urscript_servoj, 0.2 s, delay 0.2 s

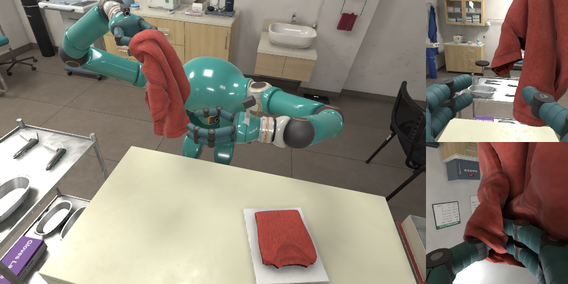R joints 146 78 -55 106 -93 50 128, 524 -47 1337, 71 70 -9, -71 71 -1, 0, tips 0 -5 141, 12 6 144, -12 7 145. L joints 122 78 -64 81 -6 56 -155, 583 96 1193, 6 -100 -3, -100 -6 0, 55, tips 0 37 146, 12 -35 146, -12 -35 146. Torso joints 319. Base. Camera 1054 224 1545, -75 -14 -64, -22 97 5
servoj([2.5508, 1.3586, -0.9616, 1.8519, -1.6311, 0.8714, 2.2257]) # right
rq_move(255) # right
set_thumb([0.000, -0.005, 0.141]) # right
set_index([0.012, 0.006, 0.144]) # right
set_middle([-0.012, 0.007, 0.145]) # right
servoj([2.1312, 1.3653, -1.1220, 1.4112, -0.1078, 0.9794, -2.7068]) # left
rq_move(143) # left
set_thumb([0.000, 0.037, 0.146]) # left
set_index([0.012, -0.035, 0.146]) # left
set_middle([-0.012, -0.035, 0.146]) # left
set_torso([0.319])
set_base([0.000, 0.000, 0.0000])

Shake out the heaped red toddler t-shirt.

servoj([2.5512, 1.3587, -0.9612, 1.8514, -1.6299, 0.8719, 2.2258]) # right
set_thumb([0.000, 0.013, 0.130]) # right
set_index([0.012, -0.010, 0.136]) # right
set_middle([-0.012, -0.010, 0.136]) # right
servoj([2.1736, 1.2656, -1.1436, 1.4318, -0.1528, 0.8598, -2.6735]) # left
rq_move(142) # left
set_index([0.012, -0.036, 0.146]) # left
set_middle([-0.012, -0.036, 0.146]) # left
set_base([0.000, 0.000, 0.0001])
